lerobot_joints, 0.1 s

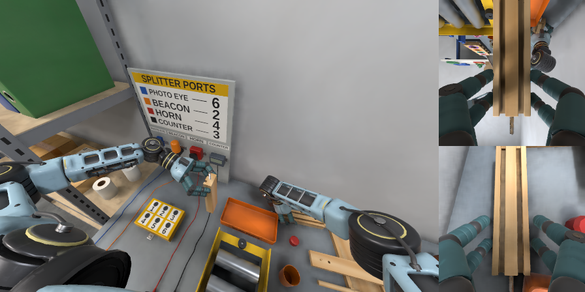R joints 69 3 -114 52 -116 84 54, 519 -157 26, 9 -56 -83, -99 -15 -1, 56, tips 19 -36 131, 19 36 131, -19 36 131, -19 -36 131. L joints 23 81 -40 116 -37 56 3, 383 171 274, 1 -91 -42, 100 1 0, 42, tips 19 29 130, 19 -29 131, -19 -29 131, -19 29 131. Torso joints 753. Base. Head 22 41. Camera 132 33 700, 70 27 -66, 37 -93 0
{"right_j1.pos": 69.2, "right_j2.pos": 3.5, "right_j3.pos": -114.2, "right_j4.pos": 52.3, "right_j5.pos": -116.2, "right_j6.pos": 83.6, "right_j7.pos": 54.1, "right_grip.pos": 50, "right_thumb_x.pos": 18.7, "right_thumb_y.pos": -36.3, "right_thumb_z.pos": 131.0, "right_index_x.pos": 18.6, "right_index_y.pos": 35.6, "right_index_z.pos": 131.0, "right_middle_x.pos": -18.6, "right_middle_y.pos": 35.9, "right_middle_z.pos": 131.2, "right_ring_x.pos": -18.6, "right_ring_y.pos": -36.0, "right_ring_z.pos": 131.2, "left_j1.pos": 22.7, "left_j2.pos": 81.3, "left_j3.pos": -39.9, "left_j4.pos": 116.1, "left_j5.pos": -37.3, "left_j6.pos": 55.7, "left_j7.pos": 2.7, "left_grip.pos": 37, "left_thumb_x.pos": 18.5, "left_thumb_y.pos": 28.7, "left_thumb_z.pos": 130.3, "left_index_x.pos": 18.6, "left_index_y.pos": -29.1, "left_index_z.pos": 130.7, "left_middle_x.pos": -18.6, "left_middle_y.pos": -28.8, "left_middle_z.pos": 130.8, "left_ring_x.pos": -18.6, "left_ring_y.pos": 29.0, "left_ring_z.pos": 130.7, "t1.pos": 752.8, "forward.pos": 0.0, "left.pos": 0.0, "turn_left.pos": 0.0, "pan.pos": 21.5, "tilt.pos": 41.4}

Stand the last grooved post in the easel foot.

{"right_j1.pos": 70.5, "right_j2.pos": 9.7, "right_j3.pos": -111.4, "right_j4.pos": 58.7, "right_j5.pos": -114.3, "right_j6.pos": 79.6, "right_j7.pos": 52.8, "right_grip.pos": 50, "right_thumb_x.pos": 18.7, "right_thumb_y.pos": -36.5, "right_thumb_z.pos": 131.0, "right_index_x.pos": 18.6, "right_index_y.pos": 35.6, "right_index_z.pos": 131.0, "right_middle_x.pos": -18.6, "right_middle_y.pos": 36.3, "right_middle_z.pos": 131.2, "right_ring_x.pos": -18.6, "right_ring_y.pos": -36.3, "right_ring_z.pos": 131.2, "left_j1.pos": 22.7, "left_j2.pos": 81.3, "left_j3.pos": -39.8, "left_j4.pos": 116.2, "left_j5.pos": -37.4, "left_j6.pos": 55.7, "left_j7.pos": 2.7, "left_grip.pos": 24, "left_thumb_x.pos": 18.5, "left_thumb_y.pos": 11.4, "left_thumb_z.pos": 126.1, "left_index_x.pos": 18.6, "left_index_y.pos": 1.6, "left_index_z.pos": 118.9, "left_middle_x.pos": -18.6, "left_middle_y.pos": 1.1, "left_middle_z.pos": 119.8, "left_ring_x.pos": -18.6, "left_ring_y.pos": -1.1, "left_ring_z.pos": 119.7, "t1.pos": 752.9, "forward.pos": 0.0, "left.pos": 0.0, "turn_left.pos": 0.0, "pan.pos": 21.5, "tilt.pos": 41.4}
